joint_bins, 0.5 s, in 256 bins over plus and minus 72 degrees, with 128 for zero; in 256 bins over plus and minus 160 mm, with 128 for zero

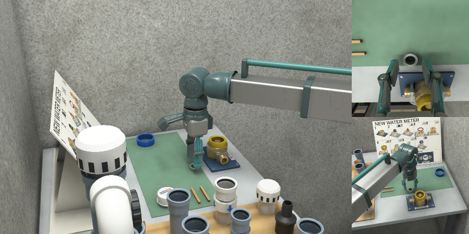R joints 42 89 152 154 0 -89 -43, 620 -512 39, 1 0 -100, 2 -100 0, 45. Torso joints 592. Camera 924 369 594, -25 -87 -42, -96 28 -1

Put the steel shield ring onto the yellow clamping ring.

128 127 128 128 128 129 128 119 128
